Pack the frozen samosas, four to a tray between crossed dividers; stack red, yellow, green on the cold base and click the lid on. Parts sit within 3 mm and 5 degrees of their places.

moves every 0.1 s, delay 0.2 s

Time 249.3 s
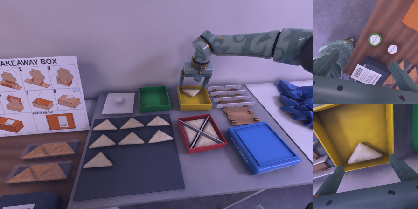C545 R539596384500598520400499501097e588526321 L383576235500600500464500593110e378542166 E479546

R464500455494500500500
R463500455494500500500
R462500454494500500500
R463500455494500500500e479496506
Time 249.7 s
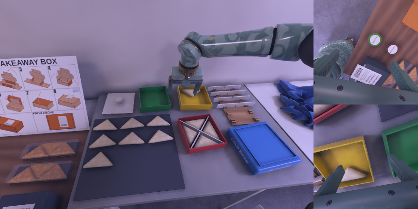C545 R525594366500599513400500501097e585523322 L383576235500600500464500593110e378542166 E479546

R465502457494500501500e478498506
R468504461494500501500
R475505470
R484504480497500500500
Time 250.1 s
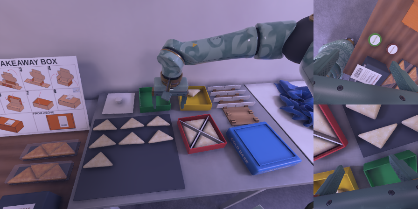C545 R509595347500600505400500501097e576522325 L383576235500600500464500593110e378542166 E479546

R492502489
hold
hold
hold
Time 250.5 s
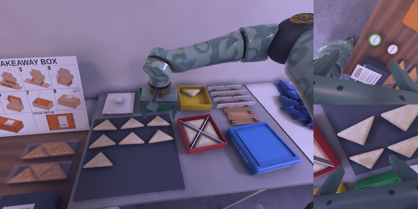C545 R501597337500600501400500501097e570523326 L383576235500600500464500593110e378542166 E479546

R500509506500497501500
R500519511500494501500
R500520508
R500516502
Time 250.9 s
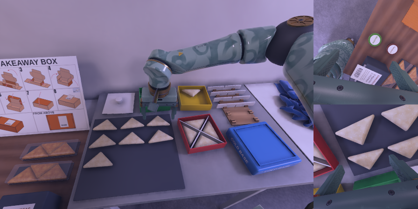C545 R501600339500600501400500498097e570524327 L383576235500600500464500593110e378542166 E479546

R500512497
R501510494
R501505492
R501502492
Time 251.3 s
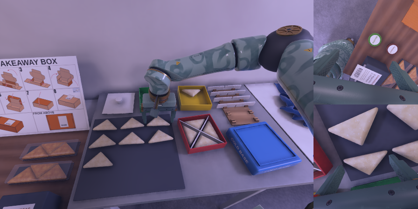C545 R501607339500600501400500496097e569528327 L383576235500600500464500593110e378542166 E479546

R500500495
hold
hold
hold
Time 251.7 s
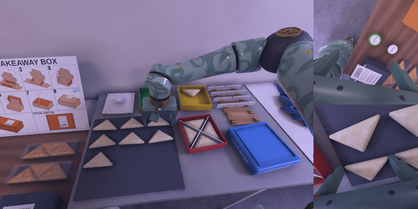C545 R501608337499600501400499496097e569529327 L383576235500600500464500593110e378542166 E479546

R500499500500500500488
hold
hold
hold
R500494499
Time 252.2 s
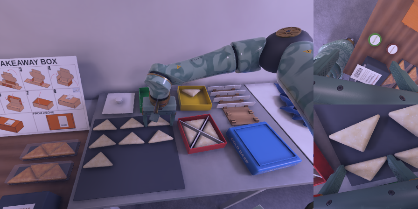C545 R501608337499600501400499496089e569529327 L383576235500600500464500593110e378542166 E479546

R500482499
R507474504500500500496
R518472511
R530478518499501500500
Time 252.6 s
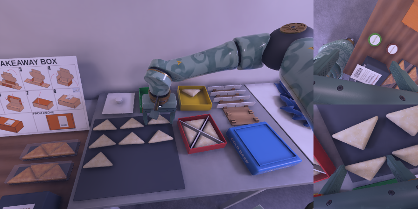C545 R501603337499600501400499496088e570527327 L383576235500600500464500593110e378542166 E479546

R541488526
R547495530500502500500
R549497530
R548498529501502499500
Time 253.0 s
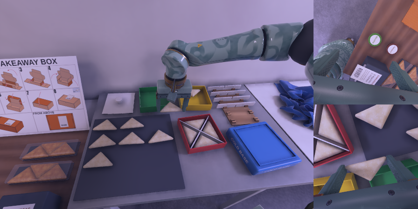C545 R516595346499600500400499497087e581522324 L383576235500600500464500593110e378542166 E479546

R546500528
R539503524500501499500
R528504517500501499500
R516503510
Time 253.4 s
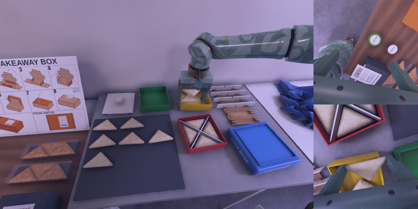C545 R536595359499600500400499499087e593523318 L383576235500600500464500593110e378542166 E479546

R506501504
hold
hold
R500507499500503500500
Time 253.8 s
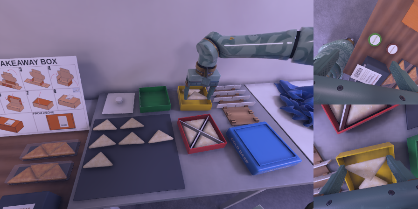C545 R542596363500600500400500500087e596524317 L383576235500600500464500593110e378542166 E479546

R501515498501504500500
R501518497501503500500
R500517497
R500514497
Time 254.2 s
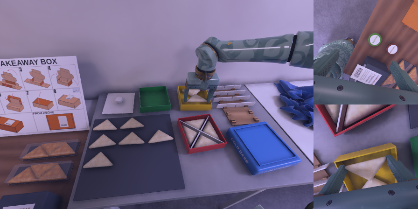C545 R542600362500600501400500504087e596525317 L383576235500600500464500593110e378542166 E479546

R500511497
R500506498
hold
R500500499
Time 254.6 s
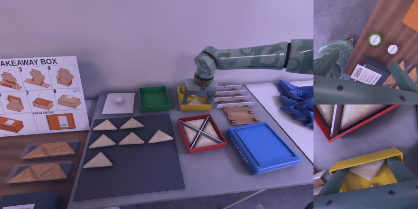C545 R542606361500600501400500504087e596528318 L383576235500600500464500593110e378542166 E479546

hold
R501500499500500500510
hold
hold
hold
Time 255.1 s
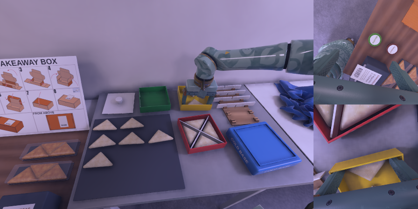C545 R542607361500600501400500505097e596529318 L383576235500600500464500593110e378542166 E479546

R500498500
R500493501
R500488501
R500481502
R498476501500503500500
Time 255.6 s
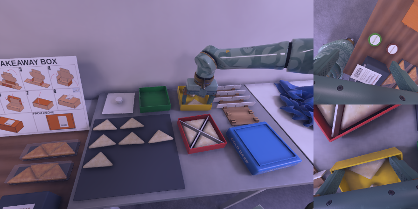C545 R542605361500600501400500504097e596528317 L383576235500600500464500593110e378542166 E479546

R492479493500517499500
R485485484499532499500
R481491479499540500500
R479497476500545500500e496498502
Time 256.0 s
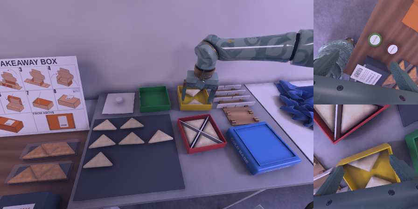C545 R540596359500600501403500522097e596525317 L383576235500600500464500593110e378542166 E479546

R479500476500547500500
R478499476500546500500
R478500476500547500500
R479500476500547500500
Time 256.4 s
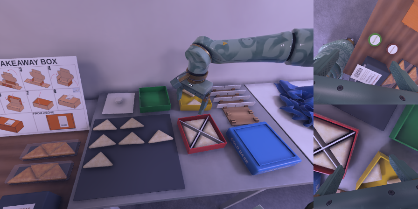C545 R531595349501600500439500579097e594524318 L383576235500600500464500593110e378542166 E479546

R479500476500547500500
R479500476500547501500
R478499477500547501500
R478499476499547500500
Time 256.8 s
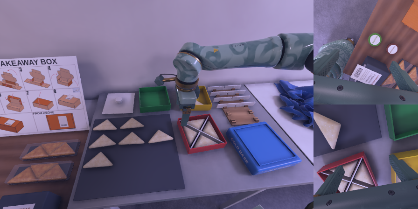C545 R521595339501600500505500600097e590527320 L383576235500600500464500593110e378542166 E479546

R479500476499546500500
R479501476500546500500
R480502477500545500500
R481504479500541500500
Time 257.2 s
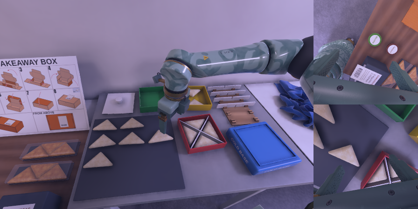C545 R512595328500600500569500572097e584531323 L383576235500600500464500593110e378542166 E479546

R486504484500531500500
R491503489500521500500
R495502494500511500500
hold
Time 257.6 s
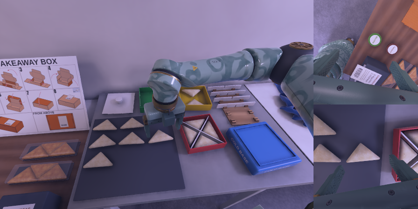C545 R504597320500600500597500526097e577536326 L383576235500600500464500593110e378542166 E479546

hold
hold
R500509504500501501500
R499518508500502501500
R499519506
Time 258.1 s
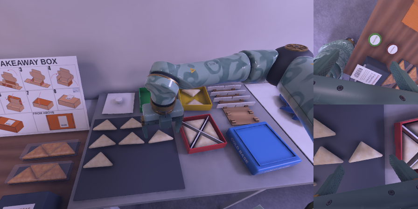C545 R503597320500600500598500520097e575537326 L383576235500600500464500593110e378542166 E479546

R499515502
R500512498
R501511496
R502507494
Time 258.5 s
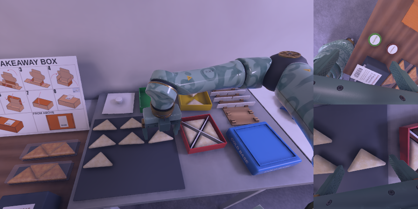C545 R503605322499600500598501518097e575542326 L383576235500600500464500593110e378542166 E479546

R502502494e500498500
R501500496
hold
hold
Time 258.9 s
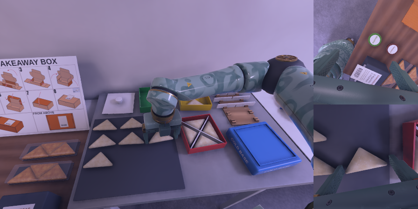C545 R503608320499600500598501518097e575543325 L383576235500600500464500593110e378542166 E479546

R500500500500500500488
hold
hold
hold
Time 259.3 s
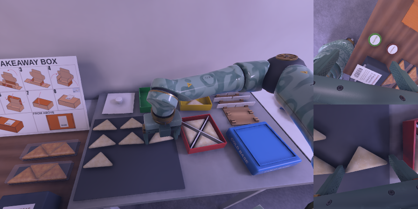C545 R503608320499600500598501518091e575543325 L383576235500600500464500593110e378542166 E479546

R500498499
R500488499500500500496
R502477502500499500500
R509473510500493500500
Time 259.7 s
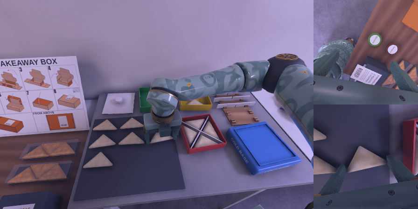C545 R503607319499600500598501518088e575543325 L383576235500600500464500593110e378542166 E479546

R517474521500485500500
R526483532500477500500
R532493539501471500500
R534498542501469500500
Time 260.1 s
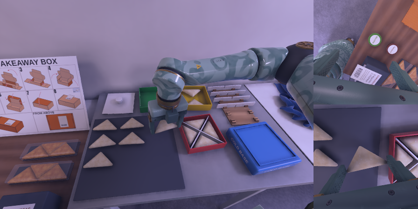C545 R508596326499600500594501534087e580536325 L383576235500600500464500593110e378542166 E479546

R535498542501469500500
R535498542501469499500
R534498542501469499500
R534498542501469500500
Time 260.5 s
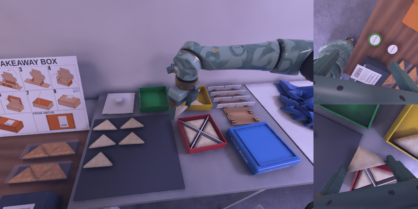C545 R523595344499600500569501573087e591531321 L383576235500600500464500593110e378542166 E479546

R534499542501469500500
R533501540501470500500
R529502535501473500500
R523504527501479499500
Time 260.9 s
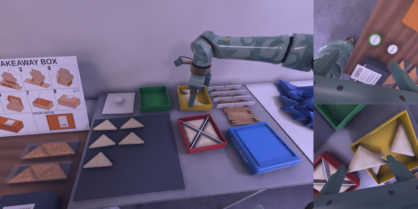C545 R538595363499600500528501596087e595529318 L383576235500600500464500593110e378542166 E479546

R515504518501486499500
R506502508500493500500
R501500502
hold
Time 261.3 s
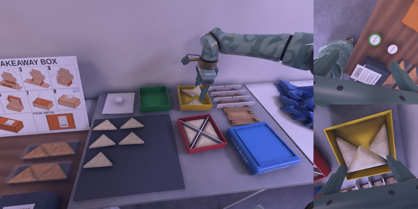C545 R547596373499600500501500600087e594529319 L383576235500600500464500593110e378542166 E479546

hold
hold
R512503499501502499500
R523507499501504499500
R519511499
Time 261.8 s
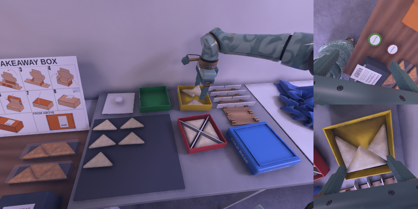C545 R547596374499600500501500600087e593529319 L383576235500600500464500593110e378542166 E479546

R509513500500501500500
R503512500
R502511499
hold
